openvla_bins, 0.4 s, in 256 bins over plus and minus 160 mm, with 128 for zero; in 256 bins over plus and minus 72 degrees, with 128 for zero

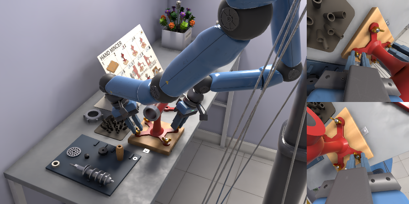R 95 94 1389, -39 73 57, 69 -17 70, 20. L -66 106 1367, 44 78 44, 90 -40 -19, 20. Base. Camera 901, 1 -83 -55

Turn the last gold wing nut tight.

128 128 129 127 130 129 54 128 128 128 129 130 129 54 128 128 128
